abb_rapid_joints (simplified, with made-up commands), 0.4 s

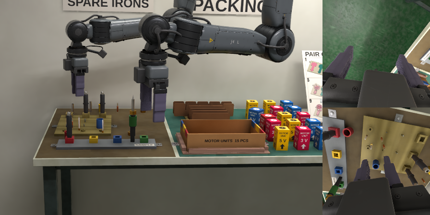R joints 10 -1 -1 80 3 -90 -8, 493 -236 147, 0 1 -100, 12 -99 -1, 33. L joints -7 -5 8 110 -18 -102 9, 383 254 205, 0 0 -100, 0 -100 0, 94. Torso joints 648. Base. Camera 736 1310 528, -32 -91 -27, -94 33 3
T_ROB_R: MoveAbsJ [10.2,-0.6,-1.4,80.4,3.1,-90.4,-8.5], v10, fine, tool0;
T_ROB_R: g_MoveTo 32.5;
T_ROB_L: MoveAbsJ [-7.3,-4.8,7.9,109.5,-17.7,-102.2,8.8], v10, fine, tool0;
T_ROB_L: g_MoveTo 94.0;
Set_torso [647.8];
Set_base [0.0,0.0,0.0];

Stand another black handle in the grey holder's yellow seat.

T_ROB_R: MoveAbsJ [5.4,1.0,11.6,86.0,-3.1,-91.5,-19.1], v300, fine, tool0;
T_ROB_L: MoveAbsJ [-7.3,-4.8,7.9,109.6,-17.7,-102.2,8.9], v10, fine, tool0;
